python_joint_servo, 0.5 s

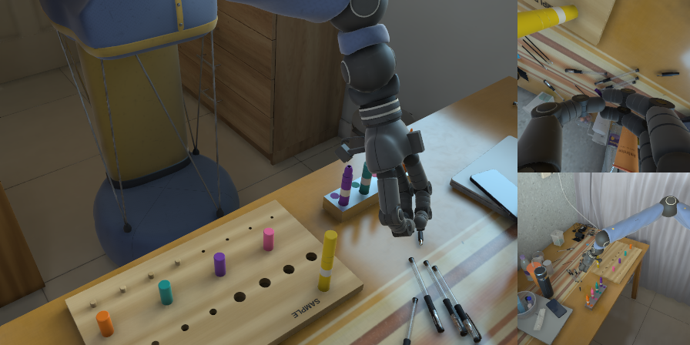R joints 105 11 -114 76 -59 -11 38, 1043 32 123, 55 0 -83, -39 88 -27, 0, tips 0 -9 158, 15 7 159, -15 5 159. Torso joints 553. Base. Camera 1369 -461 686, -65 42 -64, 54 84 0
arm.servo_j([1.839, 0.190, -1.998, 1.330, -1.030, -0.199, 0.658])
arm.gripper.move(0.000)
arm.move_thumb(0.000, -0.009, 0.158)
arm.move_index(0.015, 0.007, 0.159)
arm.move_middle(-0.015, 0.005, 0.159)
torso.move(0.553)
base.move(0.000, 0.000, 0.000)

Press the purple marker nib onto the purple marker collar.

arm.servo_j([1.844, 0.249, -1.963, 1.549, -1.026, -0.514, 1.070])
arm.move_thumb(0.000, -0.007, 0.157)
arm.move_index(0.015, 0.005, 0.159)
arm.move_middle(-0.015, 0.004, 0.159)
torso.move(0.552)
